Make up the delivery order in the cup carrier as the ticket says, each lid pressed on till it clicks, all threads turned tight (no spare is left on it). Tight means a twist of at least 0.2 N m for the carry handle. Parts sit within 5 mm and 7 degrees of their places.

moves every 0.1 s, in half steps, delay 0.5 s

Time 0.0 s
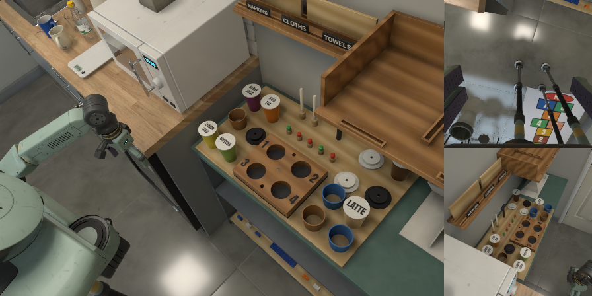C552 R377723418500600500584500446120e297687384

hold
B503498498
B512494491
B525489482
B538483473
B548478466
B554474462
B557472459
B557472458
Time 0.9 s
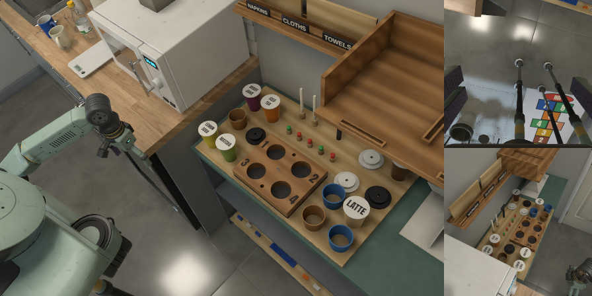C552 R381723418501600500583500444120e299687385

B555473459
B552475462
B545479468
B534484475
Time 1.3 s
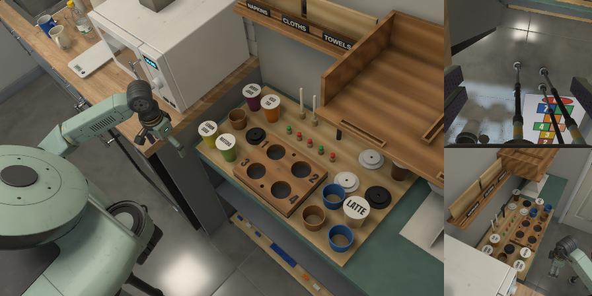C552 R413723425500600500577500436120e326687398

B521490484
B509495493
hold
hold
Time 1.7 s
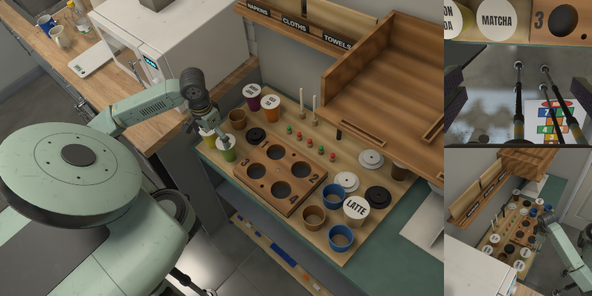C552 R450723428500600500569500428120e360687412

hold
hold
hold
hold
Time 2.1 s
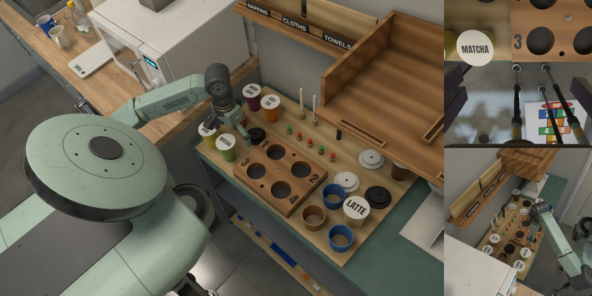C552 R463723428500600500566500425120e376687416

R520500498500498500470
R542500497500492498500
R574500494495472492500e551498541
R600500491492450485500e561496545
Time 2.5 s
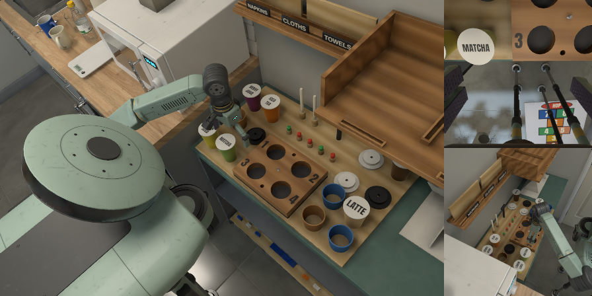C552 R462723428500600500566500425120e376687416

R612500489486432481500e564504547
R612500489482420480500e562518547
R608500490478414480500e555524542
R606500492474412481500e550522537
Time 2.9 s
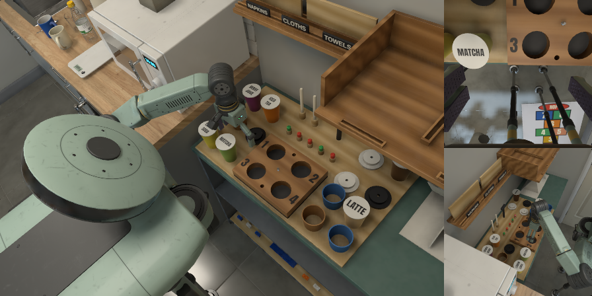C552 R468723427501600500570499428114e379685418

R602498491470414481500e546518529
R600498491466414484500
R596500493462416486500e541516522
R594498491458418487500e541518522
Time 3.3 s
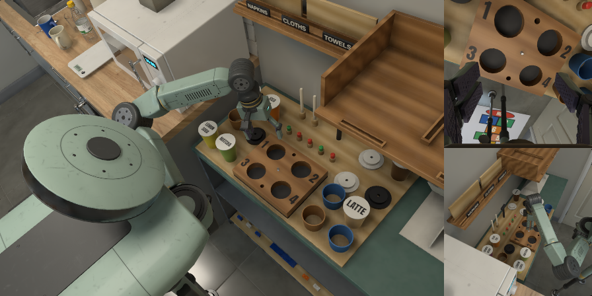C552 R490723425515599493594484471090e392686427

R596500491454418487500e538506514
R598498491451420489500e537492508
R598498491449422492500e541492507
R602498493445424492500e550516516
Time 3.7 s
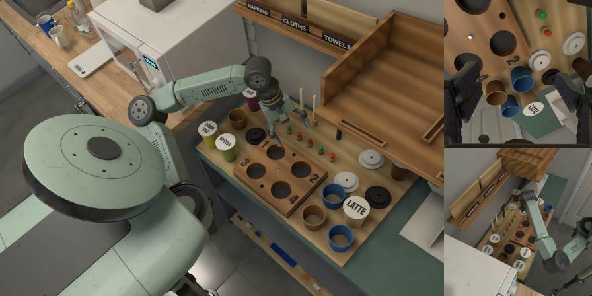C552 R511723423531594486590475535090e403688433

R606498490441428495500e556522518
R610498490439432495500e560512513
R614498489441438497500
R612498491447448496500
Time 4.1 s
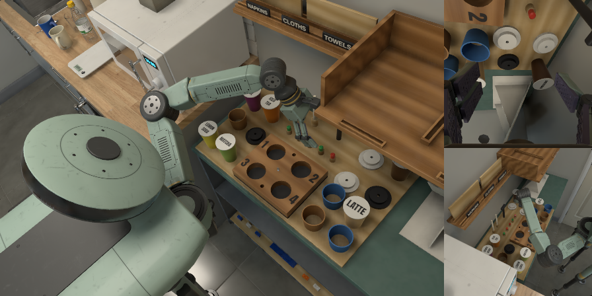C552 R531723420548585478554491583090e412689436

R598500493463466496500
R580500495479480496500
R552498496
R530498499498496498500
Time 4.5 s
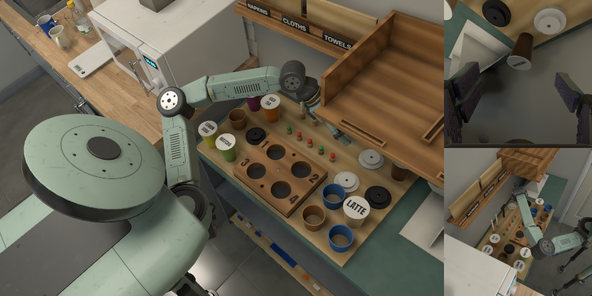C552 R553723418561574472508529595090e424691439

hold
R502500502
hold
hold
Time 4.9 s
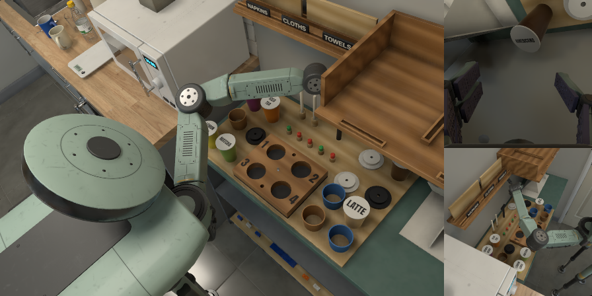C552 R571723416568567470489550586090e438691440

R483502510
R462504524502502502500
R434508542504502504500
R413512552507504507500
R400514560511506511500
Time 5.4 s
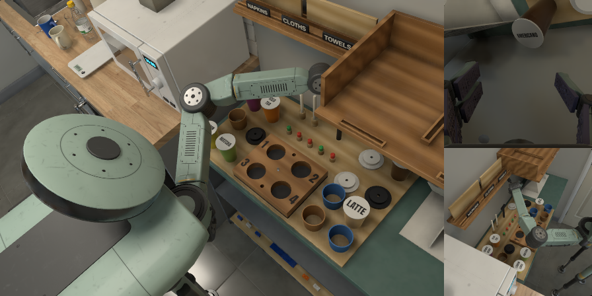C552 R574723416569566470488551585090e442691439

R400516558512508515500
R400518558514508517500
R398518560514508519500
R398518560516510520500
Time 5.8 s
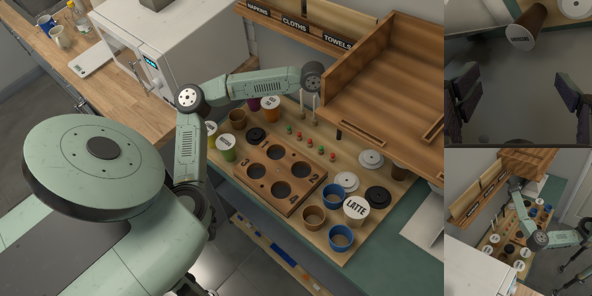C552 R567723420568567471488549586090e435692440

R398518560516512520500
R400518560514512521500
R396520562514512521500
R396520562514512521500
